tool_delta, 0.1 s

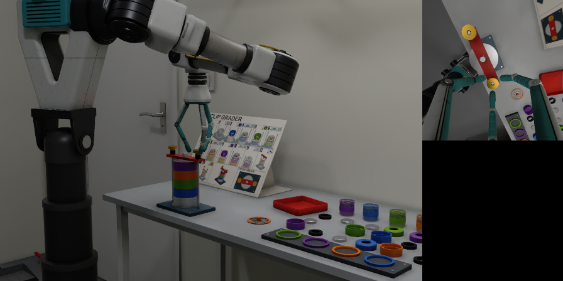R -43 278 1718, 0 100 0, 98 0 -18, 40, tips 0 -26 199, 23 13 199, -23 13 199. Base. Camera 1283, 0 14 99, 100 1 0

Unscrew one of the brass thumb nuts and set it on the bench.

R500500500500500500497t500502500i498499500m502499500
